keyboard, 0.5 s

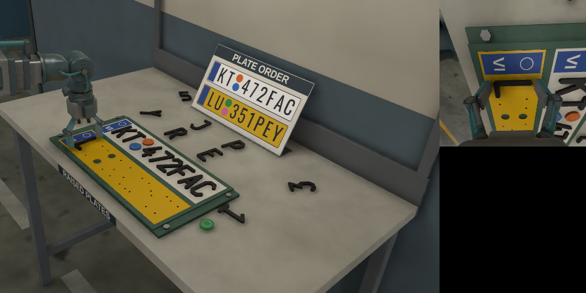R -345 694 1159, 0 100 0, 73 0 69, 81. Camera 710, 4 51 86, 100 -7 0

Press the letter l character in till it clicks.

> d8 r4 s8 q16 x21
